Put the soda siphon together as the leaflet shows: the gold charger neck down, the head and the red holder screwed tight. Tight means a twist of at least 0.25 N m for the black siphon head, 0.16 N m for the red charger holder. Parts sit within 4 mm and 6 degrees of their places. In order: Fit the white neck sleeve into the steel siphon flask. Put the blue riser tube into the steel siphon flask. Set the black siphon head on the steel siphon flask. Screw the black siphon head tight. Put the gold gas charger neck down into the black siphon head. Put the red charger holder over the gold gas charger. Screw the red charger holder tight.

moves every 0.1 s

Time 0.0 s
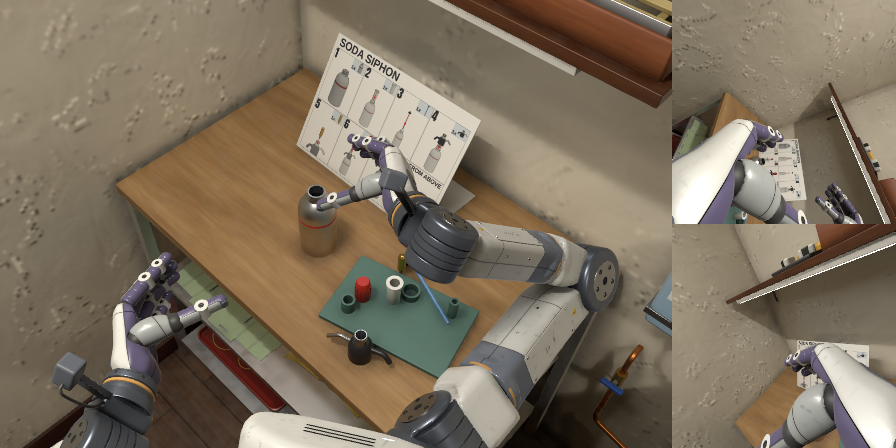C550 R505680425421545542540484590096t515488623i521606624m504606625r487607622l472604602e593715404 L459674373570493571568474431096t515512623i521394624m504394625r487393622l472396602e388731309

hold
R500498500 L500498500
R500492500e500492500 L500492500e500492500
R500484500e499485501 L500484500e500484500
R500477500e500477500 L500477500e500477500
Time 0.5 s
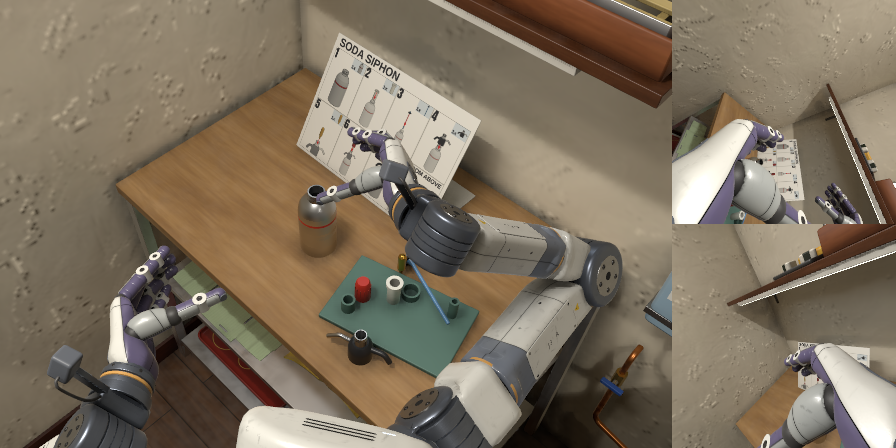C550 R505676425421545542540484590096t515488623i521606624m504606625r487607622l472604602e593711404 L459670373570493571568474431096t515512623i521394624m504394625r487393622l472396602e388728310

R500473500e504469496 L500473500e500473501
R500473500e505469495 L500472500e500473502
R500477499e501476499 L500477499e500478501
R500478500e500478500 L500479500e500479500
R500479500e500479500 L500479500e500479500
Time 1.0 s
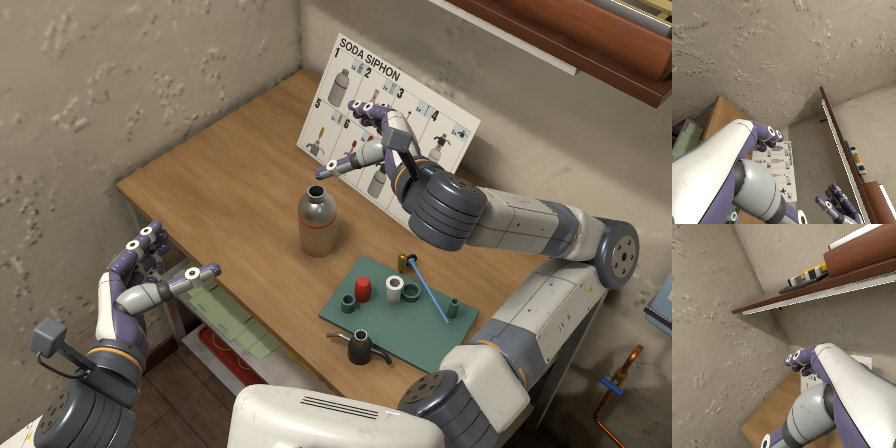C550 R505663425421545542540484590096t515488623i521606624m504606625r487607622l472604602e595698403 L459657373570493571568474431096t515512623i521394624m504394625r487393622l472396602e388715310

R500480500e500479500 L500479500e500479500
R500480500e499481501 L500480500e500480500
R500479500e499480501 L500480500e500480499
R500479500e499480501 L500480500e500480499
R500481500e497484503 L500481500e500481499
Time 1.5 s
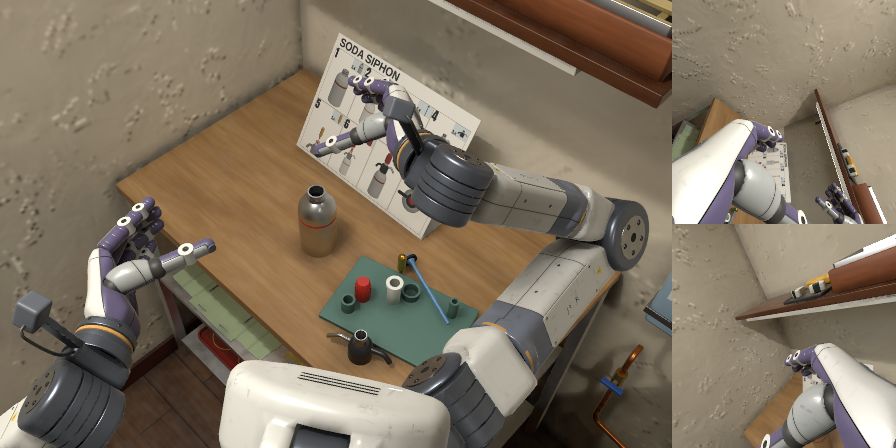C550 R505652425421545542540484590096t515488623i521606624m504606625r487607622l472604602e595687403 L459647373570493571568474431096t515512623i521394624m504394625r487393622l472396602e388705310

R500488500e494492506 L500488500e500487498
hold
hold
hold
hold
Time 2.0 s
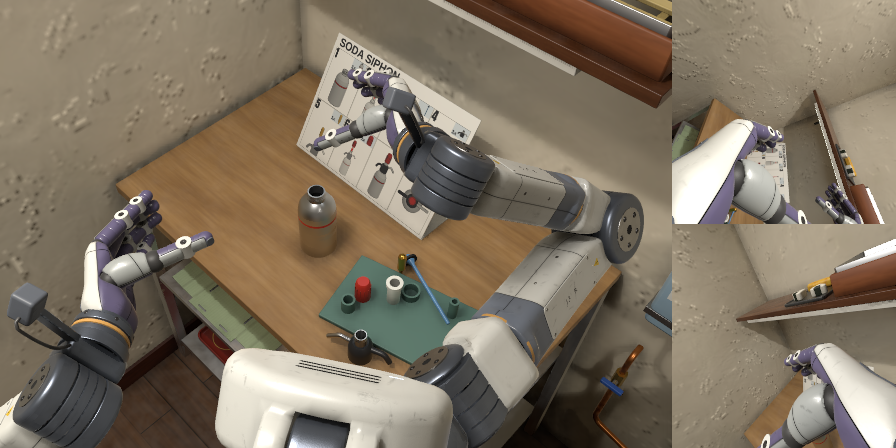C550 R505651425421545542540484590096t515488623i521606624m504606625r487607622l472604602e593685404 L459645373570493571568474431096t515512623i521394624m504394625r487393622l472396602e388702309

hold
B501500498
B504500490
B509500478
B515500464
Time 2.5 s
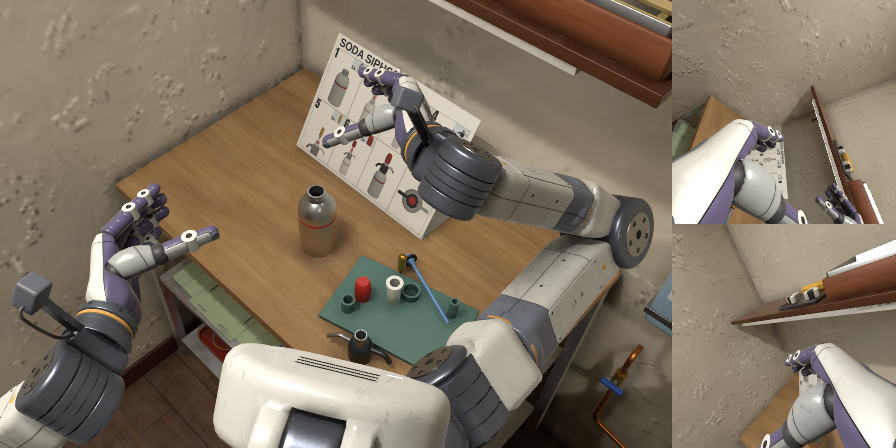C550 R509650426423545546544484589096t515488623i521606624m504606625r487607622l472604602e595685403 L461644377573493568565474428096t515512623i521394624m504394625r487393622l472396602e388702314

B521501451
B525502442
B528502435
B531504428
B531507425
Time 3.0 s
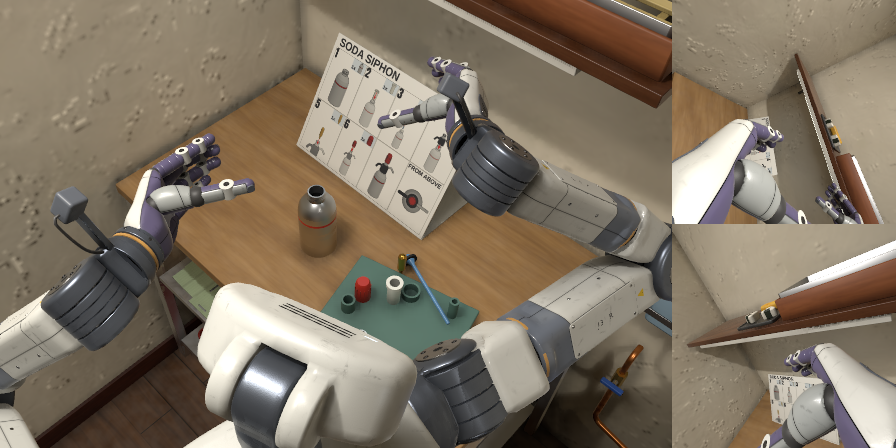C550 R531650433436545563563485576096t515488623i521606624m504606625r487607622l472604602e609685391 L473645396587493549546474415096t515512623i521394624m504394625r487393622l472396602e386702350

B531508425
B530509427
B527511432
B523511438
B519509448
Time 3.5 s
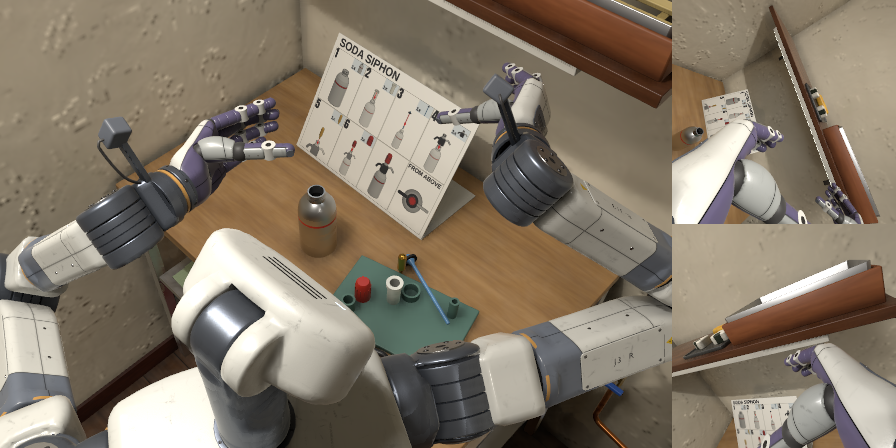C550 R552650431454545577581484557096t515488623i521606624m504606625r487607622l472604602e617685370 L486645411596493525523474406096t515512623i521394624m504394625r487393622l472396602e392702389

B515508459
B510507471
B505504484
hold
hold
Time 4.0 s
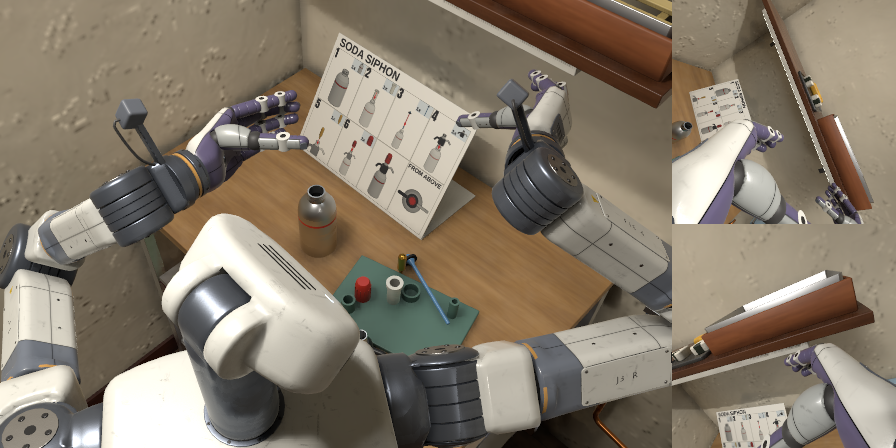C550 R558650429460545580585484551096t515488623i521606624m504606625r487607622l472604602e618685361 L490645413598493518516474405096t515512623i521394624m504394625r487393622l472396602e396702402

hold
hold
hold
hold
hold
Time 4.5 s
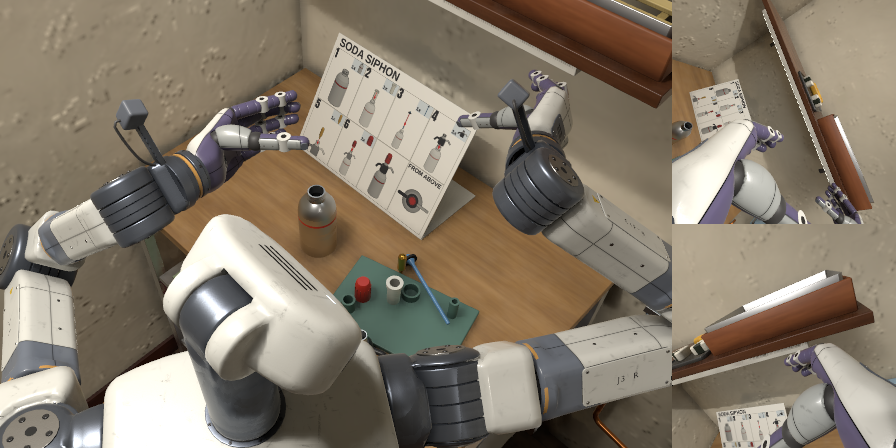C550 R558650429460545580585484551096t515488623i521606624m504606625r487607622l472604602e618685361 L490645413598493518516474405096t515512623i521394624m504394625r487393622l472396602e396702402

hold
hold
hold
hold
R500501502
R499508509498500500500
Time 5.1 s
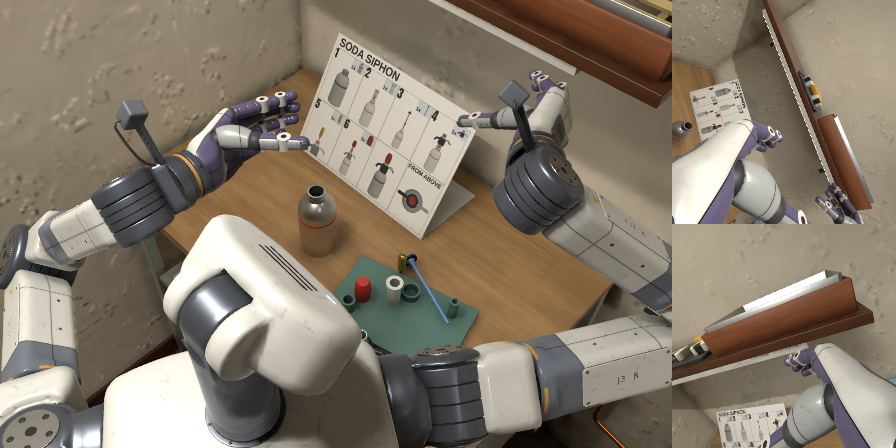C550 R558650429460545580585484551096t515488623i521606624m504606625r487607622l472604602e618685361 L490645413598493518516474405096t515512623i521394624m504394625r487393622l472396602e396702402

R499521521496500500500
R497538534493500500500
R496555543491500499500
R494571547489499498500e496520509
R492582542488498498500
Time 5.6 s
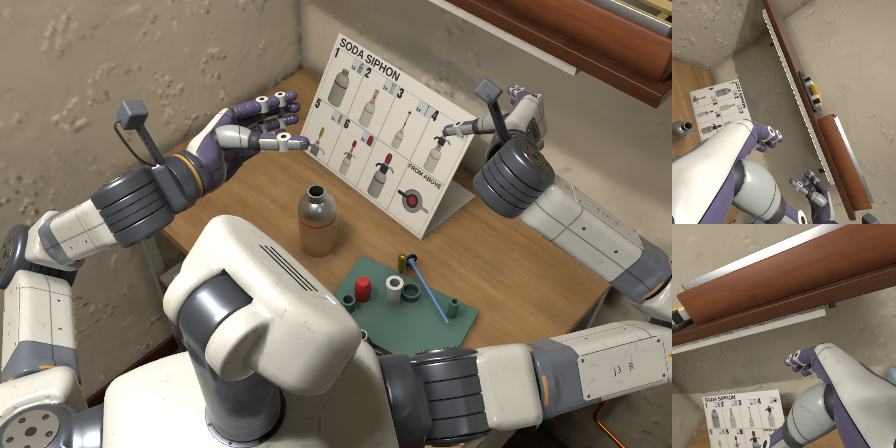C550 R556672445460555573584490553096t515488623i521606624m504606625r487607622l472604602e617691364 L490645413598493518516474405096t515512623i521394624m504394625r487393622l472396602e396702402

R490587533488498497500e496524506
R489583522489497496500e496519503
R490571512491497496500e497515501
R492551505493497498500e498514500
R495527501e498508500
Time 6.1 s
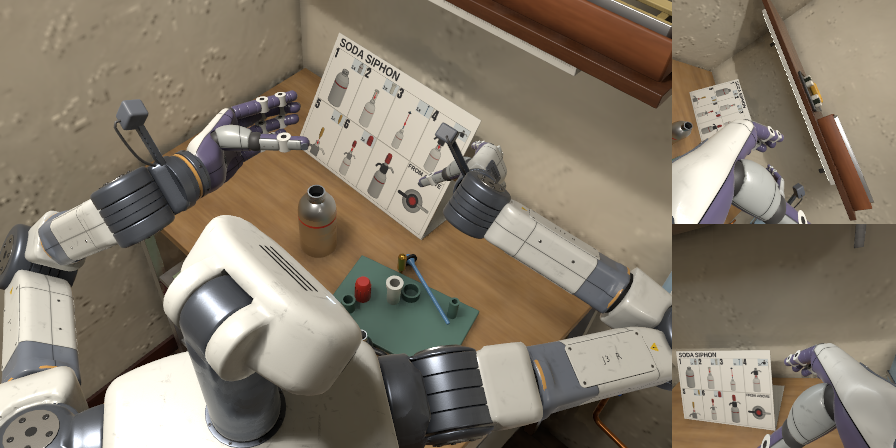C550 R551709455460569561581495558096t515488623i521606624m504606625r487607622l472604602e615702366 L490645413598493518516474405096t515512623i521394624m504394625r487393622l472396602e396702402

R498510500e499502500
hold
hold
hold
hold
Ri499500500m500495500r500499500
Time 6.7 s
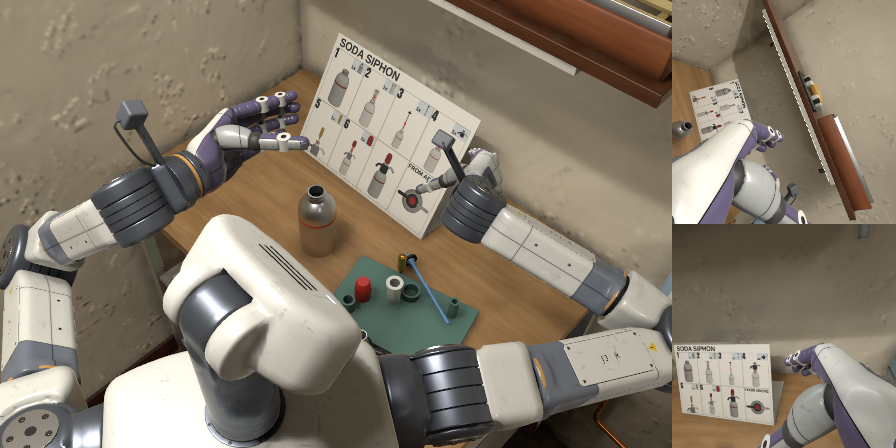C550 R550712455460569560581495559096t515488623i521606624m504606625r487607622l472604602e615702366 L490645413598493518516474405096t515512623i521394624m504394625r487393622l472396602e396702402

Ri497500500m500471496r500482501l500495503
Ri496500500m501447477r501452490l503467506
Ri495500500m502449460r502438461l507440489
Rm502471456r502458450l507444459
Rm501490473r501485463l502473455
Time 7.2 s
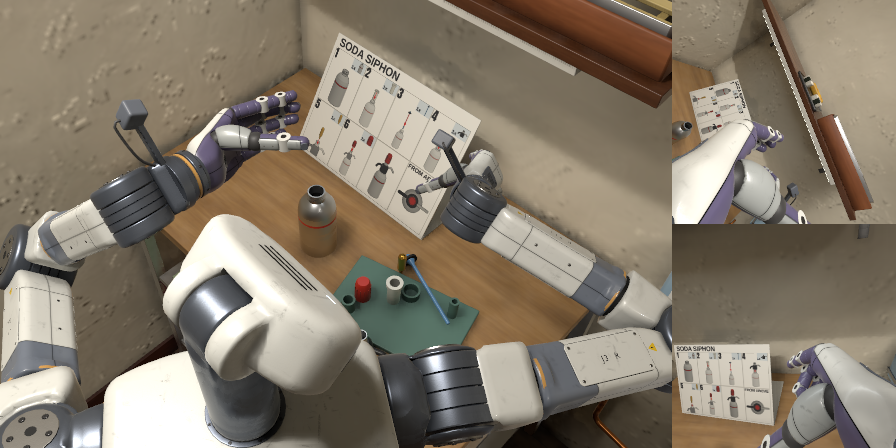C550 R550712455460569560581495559072t515488623i515605624m506545580r489540578l479538578e615702366 L490645413598493518516474405096t515512623i521394624m504394625r487393622l472396602e396702402

Rr501499482l501496474
Rm500499497
Rr500500495l501500498
Rr500500498
Rl500500498
R500501500t500502501i500496501l500500497
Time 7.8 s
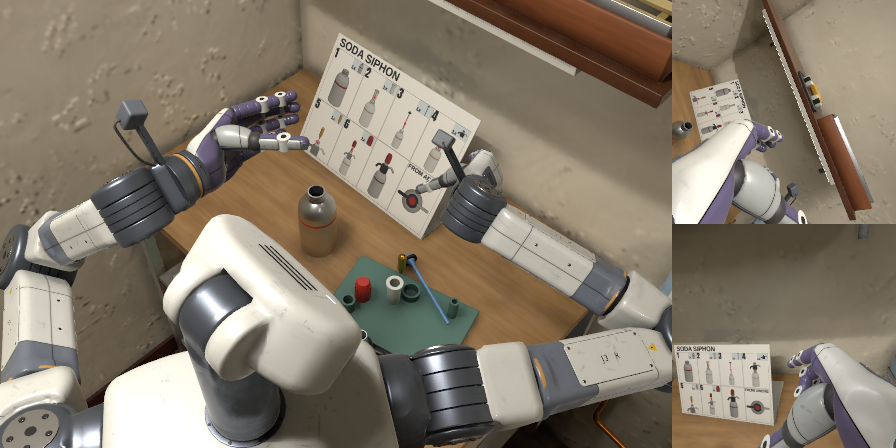C550 R550712455460569560581495559071t515488623i515605624m506543574r490540567l479539562e615702366 L490645413598493518516474405096t515512623i521394624m504394625r487393622l472396602e396702402

R497512498499499499500t500512502i500483502 L497510507500499501500
R494528495497498498500t500512501i500483501 L492524517501499502500
R489544493496498498500t500512500i500487500 L487537527501498503500
R487552493495497498500t500507500i500489500 L485543532502498504500
R486556492495497498500i500494500e494524497 L484546534502497505500e474536474
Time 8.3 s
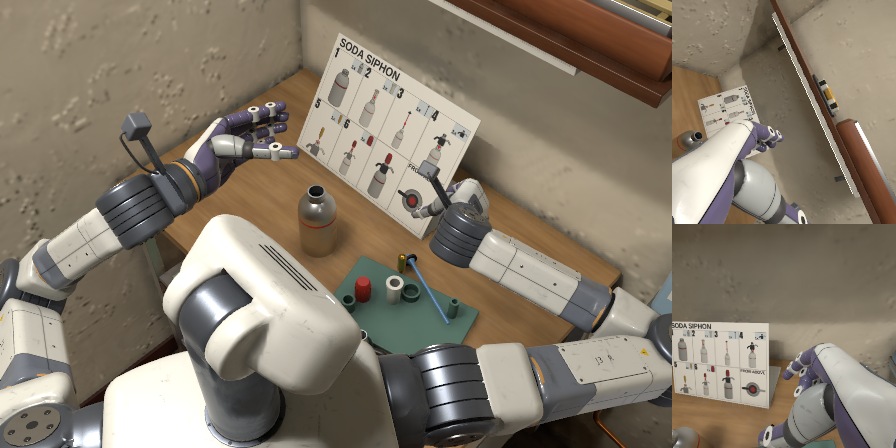C550 R546730452460574554578496562044t515504625i515583625m506543574r490540566l479539560e614708365 L485660424598497521520477405096t515512623i521394624m504394625r487393622l472396602e389714395

R487556491495497497500t500504498i500495500 L485548533502497505500e475532472
R487555491495497497500t500509500i500496500 L485547532502497505500e478528472
R487556491495497498500t500511500i500497500 L485547533502497504500e481526472
R487556491495497498500t500507500i501492499m500500499r500500499 L485547533501497504500
R487556491495496497500t500499500i500499500m500501500 L485548533501497505500
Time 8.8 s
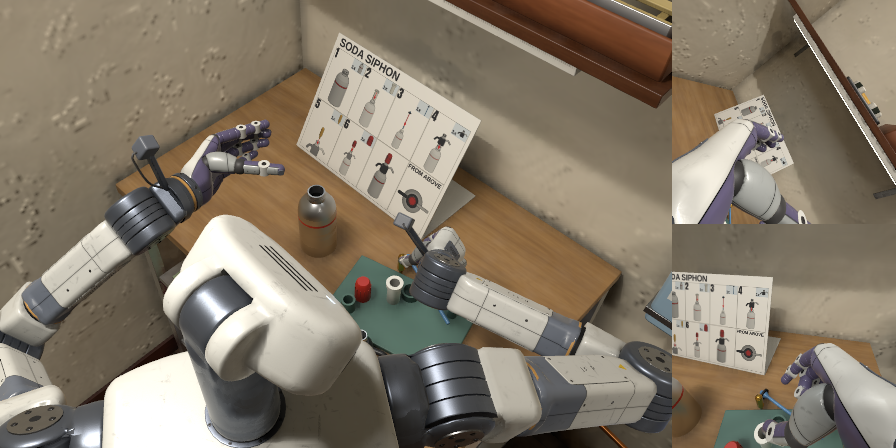C550 R540758447461580546575499566030t515514624i516575625m506543574r490540566l479539559e609722362 L478684441597505525526481405096t515512623i521394624m504394625r487393622l472396602e379728381

R488549492495497498500t500504500i500495500 L487547532502497505500
R490541494496498498500t501518497i501485497m500500498r500500498l500501498 L488549531502497505500
R494527496t500503500i500503500m500499500r500500501l500501500 L489550529502497505500e496515483
R497512498499499499500m500500501r500500501l500500501 L490550528502496505500e498513486
L492551527502496504500e502513489
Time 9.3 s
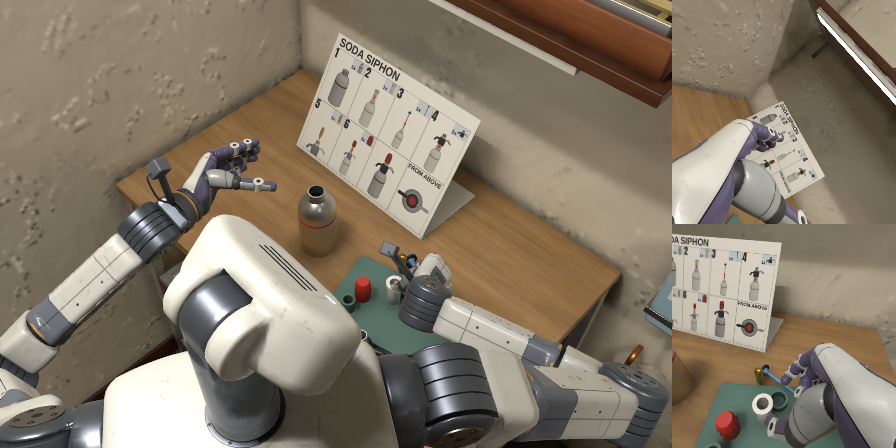C550 R536773444462583541573499569027t515518624i515576625m506543574r490540566l478539559e605732360 L472709456594512531532487406096t515512623i521394624m504394625r487393622l472396602e376736372

R500500500 L494552527501497504500e506515490
L495553526501497504500e509515492
Rt500499500 L497554524501497504500
L498555522502497505500
L500555521502497505500
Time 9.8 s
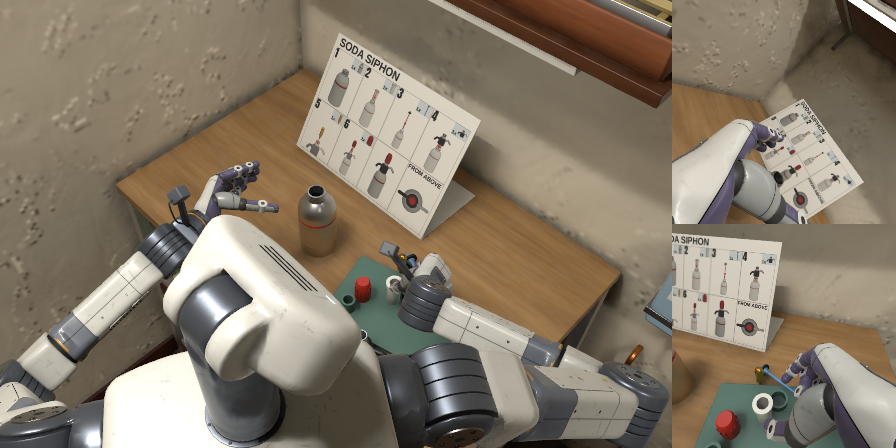C550 R536773444462583541573500569030t515516625i515578625m506544575r490540566l478539560e605732360 L469736468592518535537493407096t515512623i521394624m504394625r487393622l472396602e381744368

L501555520502497505500
L502556519501497504500
L502556519501497504500
L502555519502497504500
L501549517502497504500
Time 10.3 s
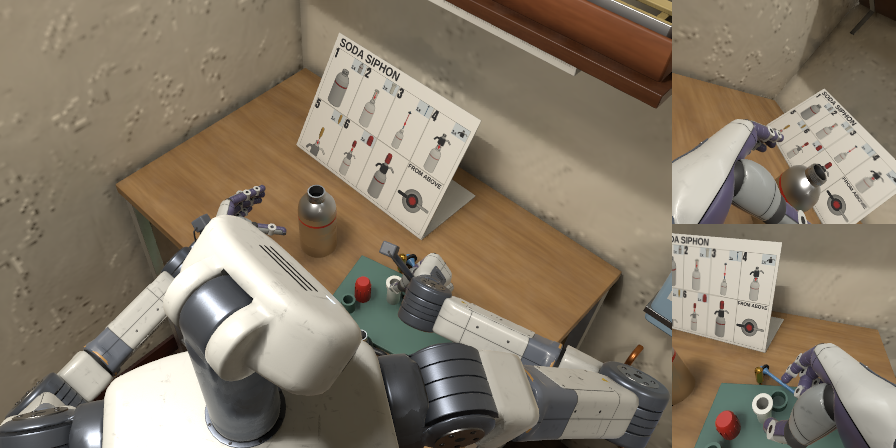C550 R536773445462583541573500569030t515516625i515578625m506544575r490540566l478539560e605732360 L470764478589523540541498409096t515512623i521394624m504394625r487393622l472396602e393752367

L501543514501497504500
L501528509
hold
hold
L499500500
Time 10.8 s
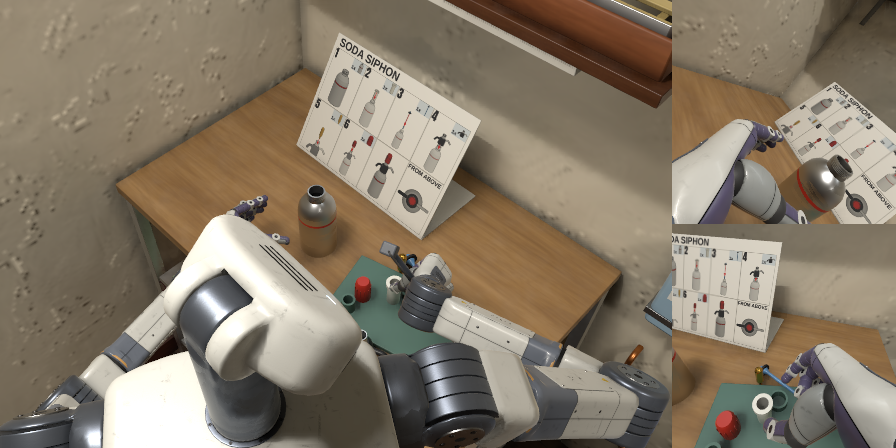C550 R536773445462583541573500569030t515516625i515578625m506544575r490540566l478539560e605732360 L470774481587526542543500410096t515512623i521394624m504394625r487393622l472396602e400755367

hold
R500504502 L504501502
R501515507500500501500 L515505508
R500525512e493510502 L525510514
R498529514 L532513517500501500500
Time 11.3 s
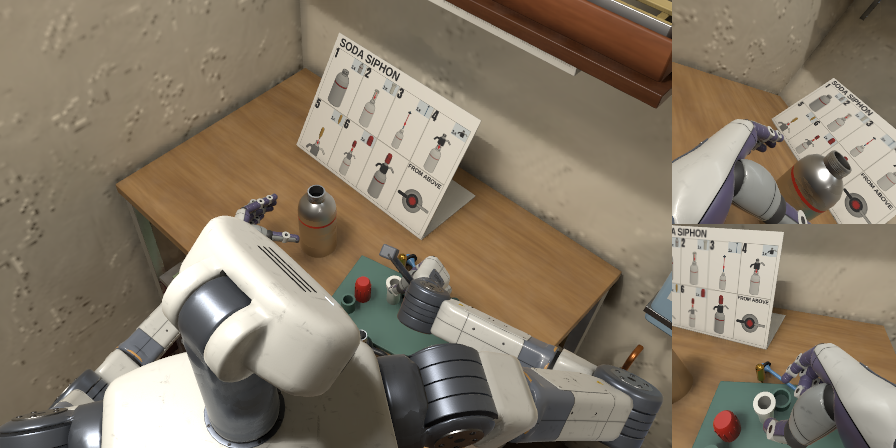C550 R536780448461583541573500569030t515516625i515578625m506544575r490540566l478539560e603734360 L477776485587526541543500410096t515512623i521394624m504394625r487393622l472396602e406755370

R494527515 L533512517
R491525513 L531510516
R490520510 L529509514
R494511505 L528508513
L525507510500500501500
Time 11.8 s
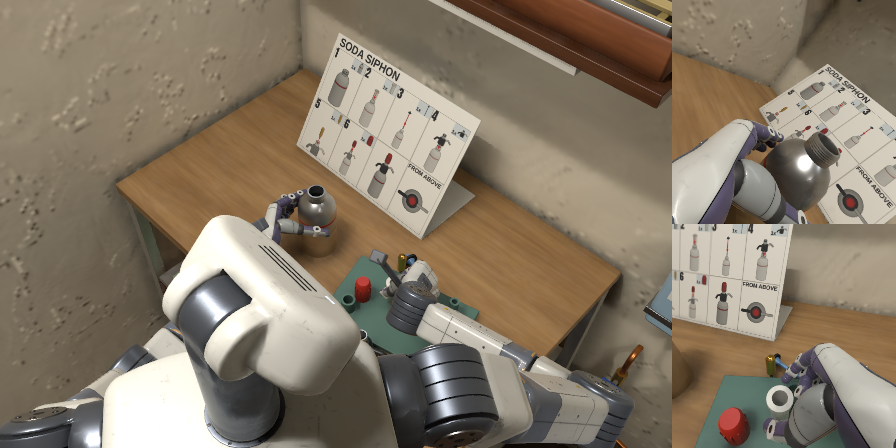C550 R533789453461583541573500569030t515516625i515578625m506544575r490540566l478539560e596742362 L492781493588525541542500409096t515512623i521394624m504394625r487393622l472396602e425751379

L516504506
hold
hold
hold
hold
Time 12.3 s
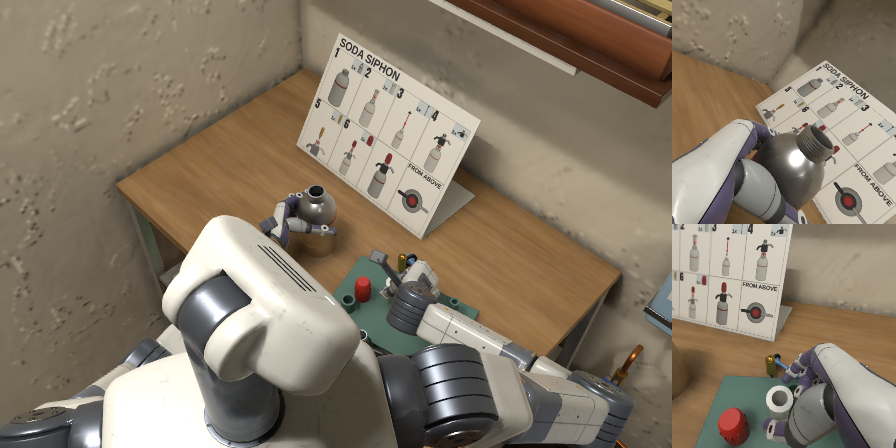C550 R533789452461583541573500569030t515516625i515578625m506544575r490540566l478539560e596742362 L494782494588526541542500409096t515512623i521394624m504394625r487393622l472396602e430748381

hold
hold
R501500500
hold
hold
Rt500503500i500498500 Lt500498501i500502501m500502500r500502500l500502501
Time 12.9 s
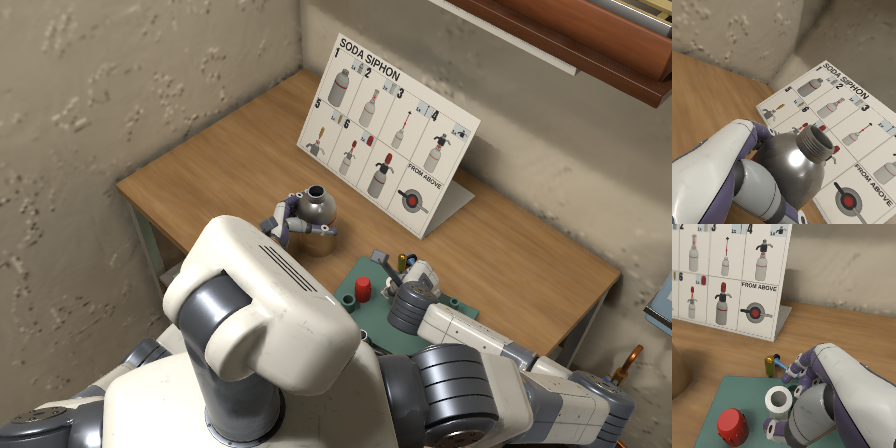C550 R533789452461583541573500569030t515516625i515578625m506544575r490540566l478539560e596742362 L494782494588526541542500409096t515512623i521394624m504394625r487393622l472396602e430749381

R500501500500501501500t500505500i500490500 Lt500489501i500512501m500512500r500512500l500509505
R500501500500500500500t500505500i500496500 Lm500512500r500512500l500508504
R500500500501499499500t500505500i500495500 Lt500487500i500512500m500512500r500512500l501507503
Rt500505500i500497500 Lt500495501i500501500m500501500r500506500l501505502
R500497500500500500500t500500499i500499500 Lt500480501i500509501m500505500r500502500l500503501
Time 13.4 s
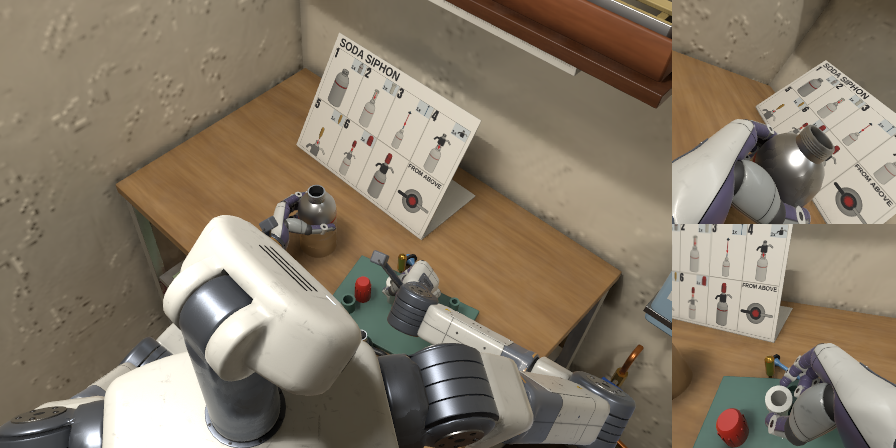C550 R533789453461583541572499569020t515522625i515571625m506544575r490540566l478539560e596742362 L494782494588526541542500409076t515499624i521408625m504407625r488407622l473408608e430748381

R500484500t501511498i501489498m500500498r500500499l501500499 Lt501466497i500516500m500508499r500504500l499502501
R500469500t502523493i503478493m500500497r500500497l501500497e508488507 Lt502455492i499523499m500512499r500507500l499503501
R500459500t503532489i504469488m500500497e510484510 Lt502456492i499523499r500508500l500503501
R500455500t503529490i504472489m500500497r500500497l501500497e509484511 Lt501464495i500520500m500510499l500504501
R500454500t503527492i504474491m500500497r500500497e507485511 Lt500472497i500516500m500508499
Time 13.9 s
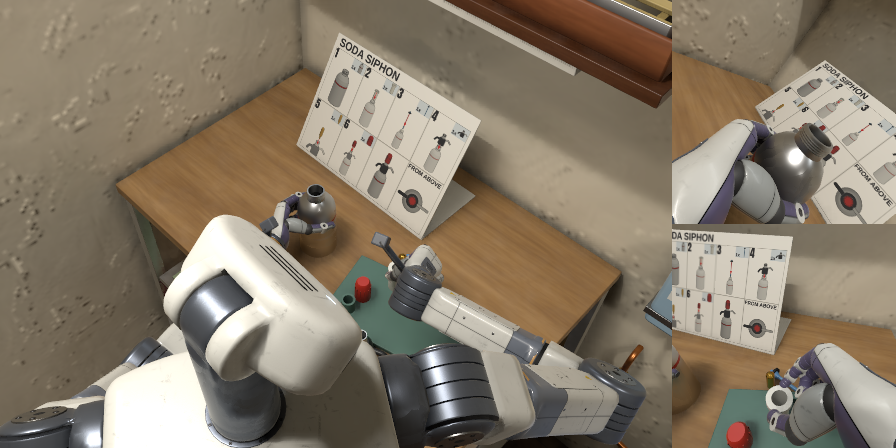C550 R533774452461583541573500569015t515525624i515568625m506544571r490540563l479539557e600736365 L494782494588526541542501409070t516494625i521410625m504409625r487407621l473409609e430748381

R500454500t502524493i503476492m500500497r500500497l500500498e506486511 Lt499477499i500512501m500506500r501506500l500503501
R500454501t502521494i501479493m500500497r500500497l500500498e505486513 Lt499480499i500510501m500505500l500501500
R499455501t503517495i501483495m500500497r500500497l500500498 Lt499482500i500509501m500504500
R494458507t502514497i502486497m500500497l500501498 Lt499482500r500505500
R486464513t502511498i502489498m500500497r500501498l500501498 L499500499t500480500i500510501
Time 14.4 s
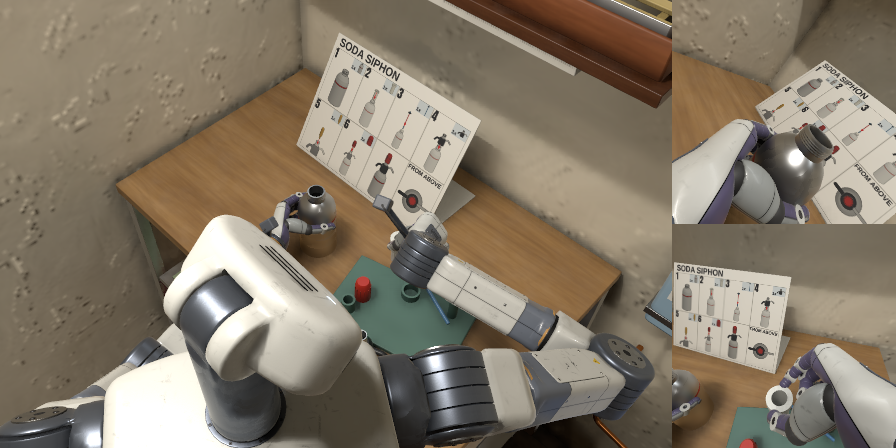C550 R533752453461583541573500569016t515525624i515569625m506544566r490540559l479540553e601731372 L494782494588526541542501409072t515496625i521409626m504409625r488407621l473410608e430748381

R471475518500498500500t502510498m500500497 L496498493t500476499i500512501m500505500l501501501
R459484519t502509498i502490498m500501498r500501498l500501499e462517540 L492497484t500473498i500513500m500506500r500506501
R449488515500497500500t501508498i501492498r499501499l500501499e455516541 L487497474t501471497i500515500
R446488508e453513538 L484497468t501471497m500507499l500503501
R444490504500497500500t501509498i501490498r500501499l500501499 L483497464t501473498i500514500r501506500
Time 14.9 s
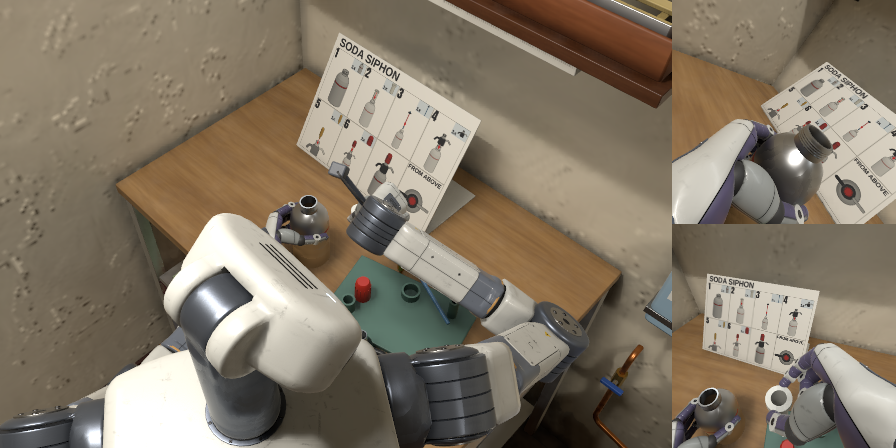C550 R512743461460583539570500571017t515524624i515569625m506545563r490541557l478541551e582738391 L490782485587526541542500409071t515495624i521410625m504409625r487407622l473409608e422756371

R445493504500497500500t501513497i501487497r500502499 L484497464t501475499i500512501m500506500r501505500l501503501
R447499510t501516496i502484496 L487498469t501478499i500510501m501505500e477513473
R452505516500498500500i502485496 L490499477t501480500i500509501m501504500e482508480
R461510517 L493501483l501502501e488505486
R470512513501498501500t502515497 L495502487t501478500i500511501e492504489
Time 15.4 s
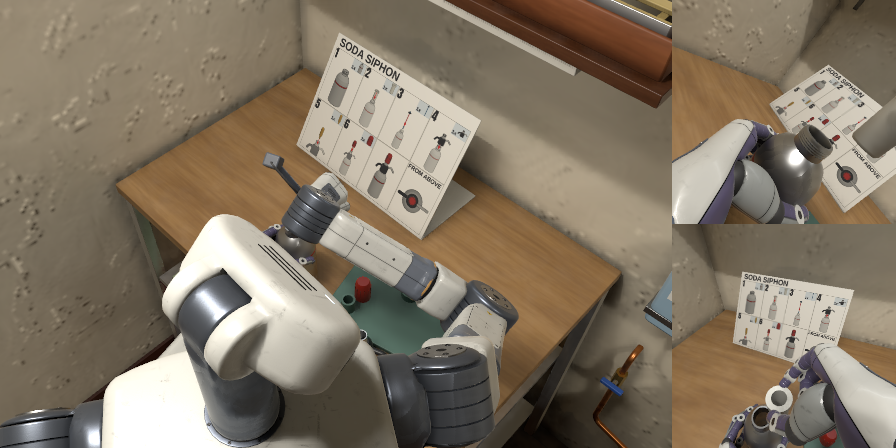C550 R487743466459583537567500574017t515525624i515569625m506545563r490543556l478542551e559741402 L484782471587526541542500409072t515496625i521409626m504409625r487407622l473409609e413763357

R483508507 L498501492t502474498i500513500m500506499
Rt502514497i502486497 Lt501470497i500515500r500505500
R500500500500500500500t501513497i501487497 Lt501467497i500516500m500507500r500506500
Rt501511497i501489497 Lt501470497i500514500
Rt501510498i501490498 Lt501473498i500513500m500506500l500502501
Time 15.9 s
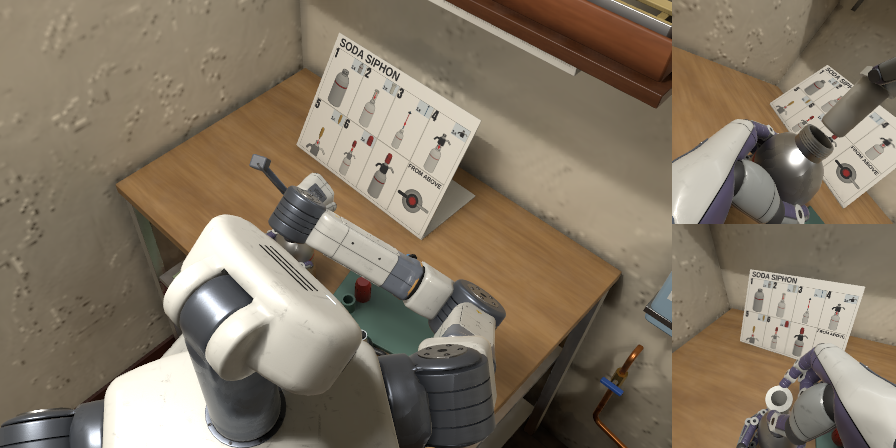C550 R483745468458583537567500575017t515524624i515569625m506545563r490543556l478542551e556742403 L483782469588526541542501409071t515495625i521410626m504409626r487407622l473409609e411764356

R499501499t501508498i501492498 Lt501476499i500511501m500505500r500505500
R498505498500500499500t501509498 Lt500477499i500510501
R498508497500500498500i501491498 Lt500479500m500504500
R499511498t501511498i502489498 Lt501477499
R500512500t501513497i502487497 Lt501475498i500513500m500505499
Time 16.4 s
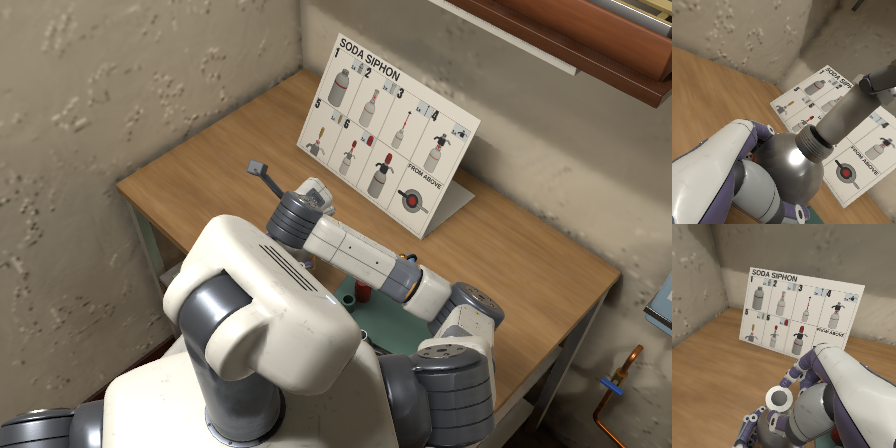C550 R482748467459583537567499575017t515524624i515569625m506545563r490543556l478542551e555743402 L483782469588526541542501409072t515496625i521410626m504409626r487407622l473409609e412764356

R500514500 Lt501471498i500514500m500506499
R501519500t501512498e505504495 Lr500506500
R500527499t499511498e505506492 Lt501474499i500512501
R500527501i501492498e504506492 Lt501476499m500505500
R500525499t499505499i501494499 Lt501477499i500511501
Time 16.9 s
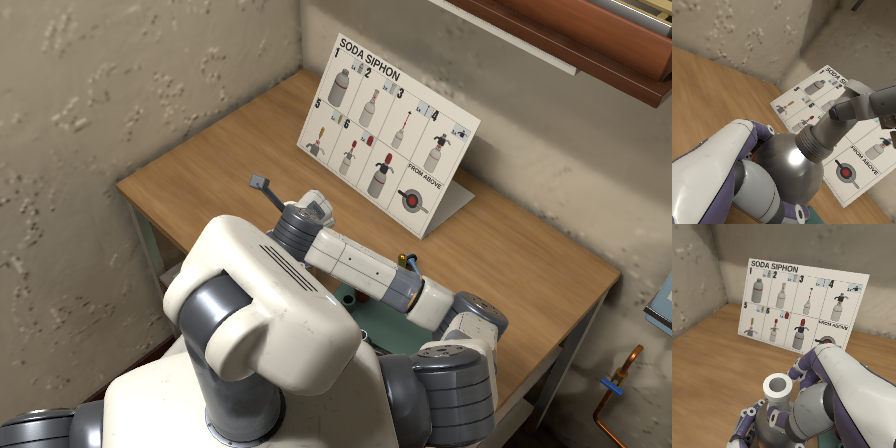C550 R482757467459583538567499575011t517529624i515566625m506545563r490543556l478542551e557745399 L483782469588526541542501409071t515496625i521410626m504409625r487407621l473409609e411764356

R500519499t499503499i501496499 Lt501476499
Rt498501500i500497500m500500501r500500501l501499501 Lt501474498i499513500
Rt498500500i500498499m500499503r500499502l501499502 Lt501473498
R500502499t498498500m500499504r500499503l501499503
Ri500498499m500499504r500499504l500499503 Lt501474499i500512501
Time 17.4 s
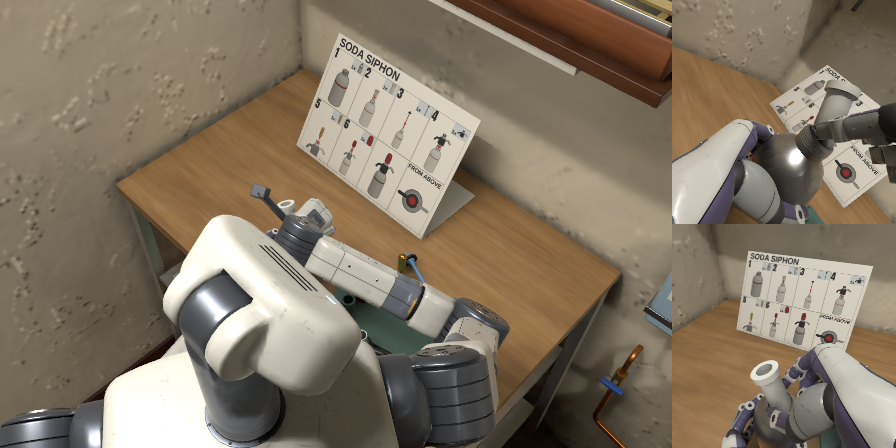C550 R482761467459583538567499575013t516528624i515567625m506544566r490542558l479541553e557747397 L483782469588526541542501409071t515496624i521410625m504409625r487407621l473409609e412764356

Rt499500500i500497500m500500504r500499504l500499503 Lt501477499i500510501r501505500
Rt500506499i500493499m500500502r500499502 Lt500478499
R500500500499501501500i501493499m500501498r500500498l500501499 Lt500476499i500511500
Rt501504499i501495499m500500497 Lt501475499i500512501
R500499500500500500500i501495499m500500498
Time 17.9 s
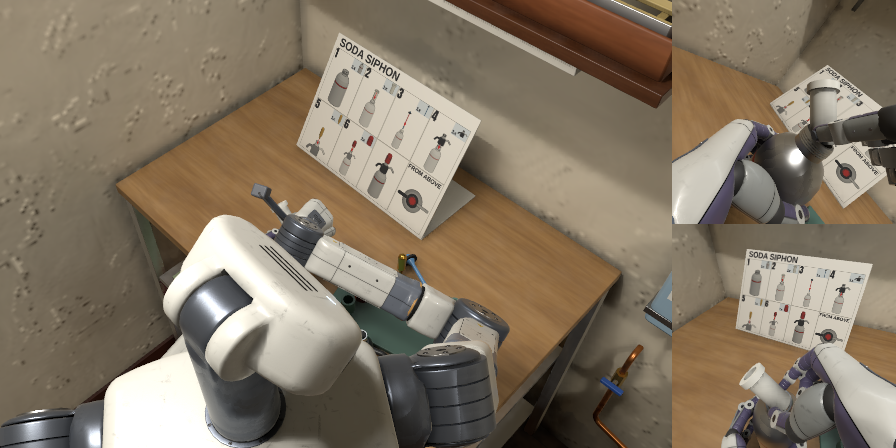C550 R482762467459583537567500574011t515528624i516566625m506544567r490541559l478541554e557747397 L483782469588526541542501409071t515496625i521410626m504409625r488407621l473409609e412764356

R500491500m500500499r500501499l501500499
R500482501501499499500
R503479505501500499500t500504500i500495499 Lt501472498i500514500m500506500r500506500
R508483511503500498500m500500499r500500499l500500499 Lt501471498
R515490519505501496500t500506499i500495499
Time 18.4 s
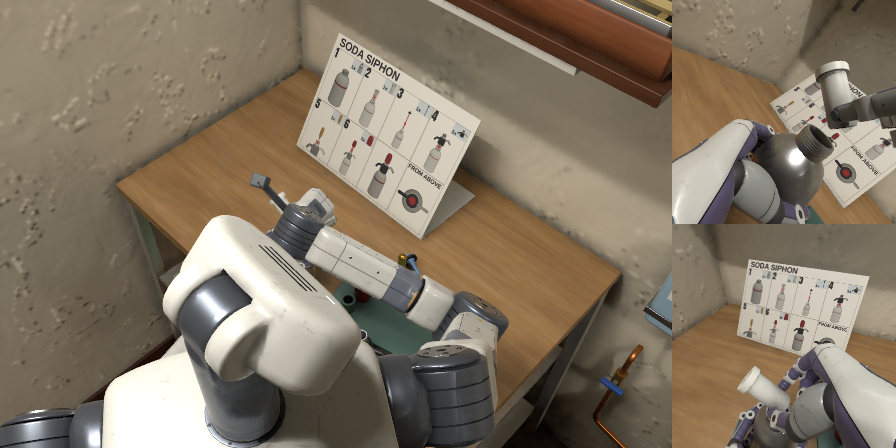C550 R483755469460583539567497575011t515528624i515565625m506544565r490542558l479541553e557744400 L483782469588526541542500409071t515496625i521410626m504409626r488407621l473409609e412764356

R520498525507501494500t501507499i501494499e512490505 Lt501472498
R520501525507501494500t501507498m500501499 Lt500474498i500512500
R517501522506501495500t501507498i501493498r499501499
R510501513t501508498i501492498l500501499 Lt500476499i500511501m500505500
R504500505501500498500m500500499r500501499 Lt500477499i500510500m500504499
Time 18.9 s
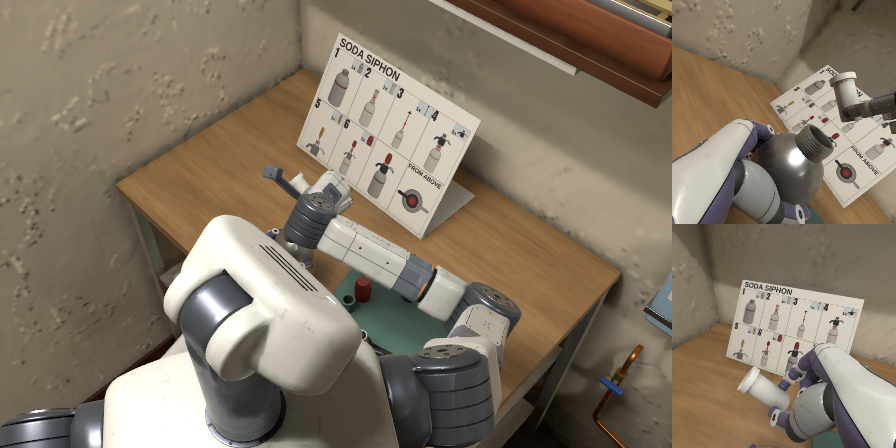C550 R492754480468582547567485573011t515529624i516565625m506545564r490543557l478541552e562741401 L483782469588526541542500409071t515496624i521410625m504409626r488407621l473409609e411764356

Lt500479500i500509501r500505500
Ri501492498r500500499
Lm500504500
Rt501509498i501491498 Lt500475499i499512500m500505500
Lt501471498i499514500m500506500r500506501
R499500500 Lt501469497i500515500
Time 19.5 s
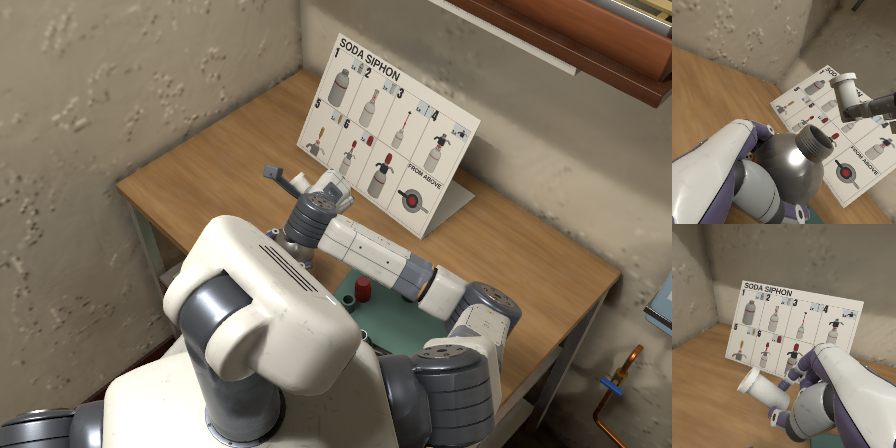C550 R492754480468582547567484573010t515529624i516565625m507545563r490543556l478542551e562741401 L483782469588526541542500409071t515496625i521410625m504409625r487407621l473409609e411764356

Lt501470498i500513501
R499500500t501510498 Lt500472498r501505500
Ri501490497 Lt500474498i500512500
Li500513500
Rt501510497 Lt500472498
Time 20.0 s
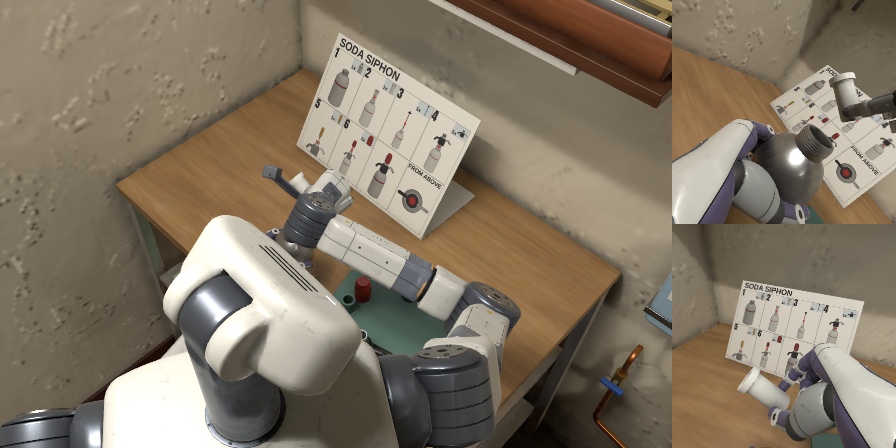C550 R492754480468582547567484573010t515529624i515564625m507545563r490543556l478542551e561741401 L483782469588526541542500409071t515496625i521410625m504409625r488407622l473409609e412764356

R504507505501500502500 Lt500474499
R510520514501501504500 Lt500476499i500511501m500505500
R516533521501501506500t500509498i501492498
R519539525500501507500e509505490
R520540527501501508500e508504492 Lt500475498i500512500r500505500
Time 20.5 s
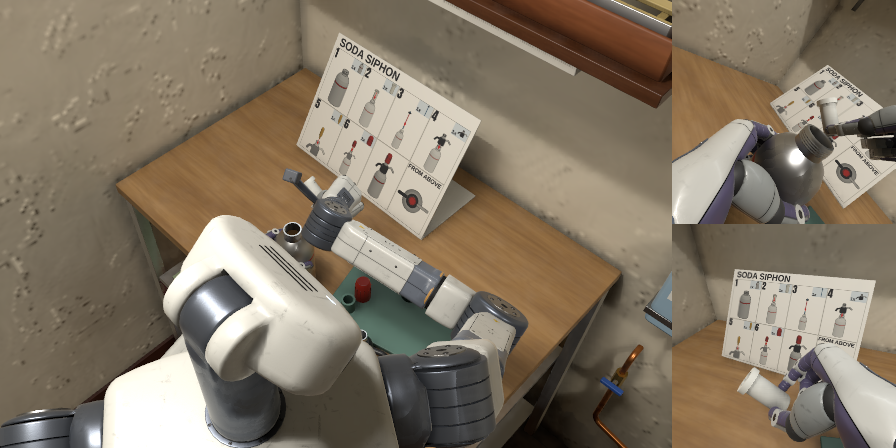C550 R497767489462579548569489572010t514529624i515564625m507545563r490543556l478542551e564743398 L483782469588526541542500409071t515496625i521410626m504409625r488407622l473409609e411764356

R520541527501501508500t501509498e505504493 Lt500473498i500513500
R520542527501501508500e501505494
R520542527501501508500
R520541526501501508500 Lt500476499i500511501
R518540524501501508500 Lt500477499i500510501
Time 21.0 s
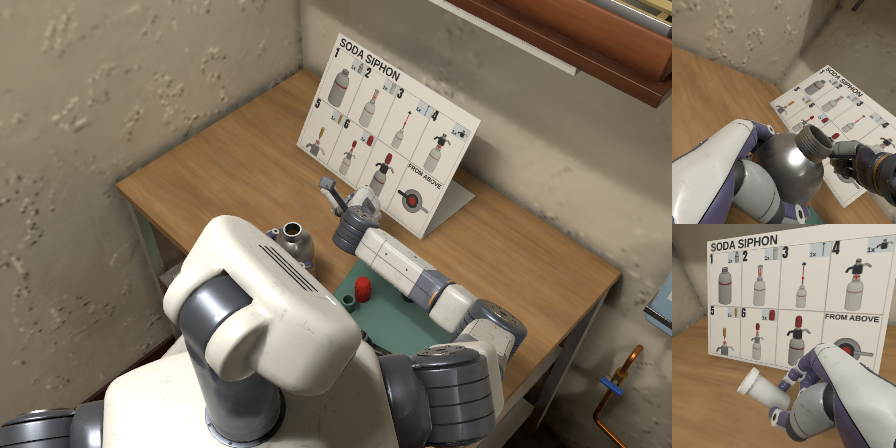C550 R507787502453572550571498571010t514529624i515564625m507545563r490543556l478542551e564745396 L483782469588526541542500409071t515496625i521410626m504409625r488407622l473409609e412764356

R513537518501500506500 Lt500478500m500504500
R507534509 Lt500477499
R502528503e488504500 Lt500475499i499512501m500505500
R500521500e491503501 Lt501471497i499514500m500506499
R499512500 Lt501470497r500506500
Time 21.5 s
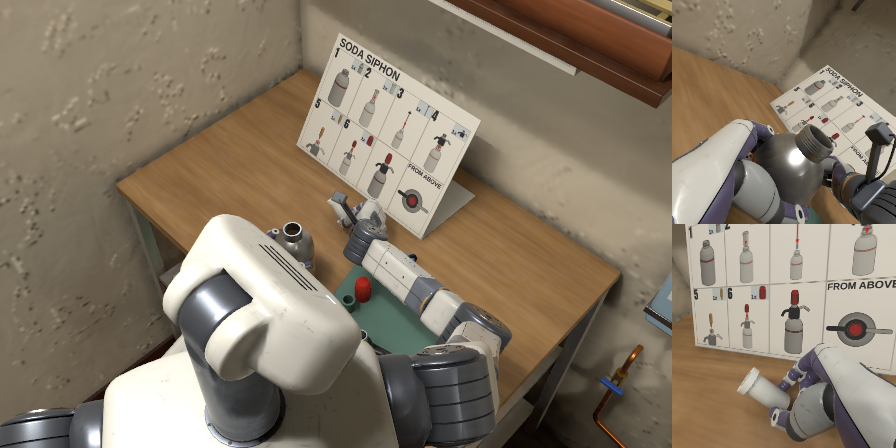C550 R509801506450570550571500571010t514529624i515564625m507545563r490543556l478542551e558748396 L483782469588526541542500409071t515495625i521410626m504409625r487407622l473409609e412763356

R500507500 Lt501470497i500515500m500507499
R501503499499501499500 Lt500472498i500513500m500506500
R503502497497501498500 Lt500476499i500512501m500505500
R504501495496500497500 Lt500478499i500510501m500504500r501505500
R505501495496500496500 Lt500480500i500509501
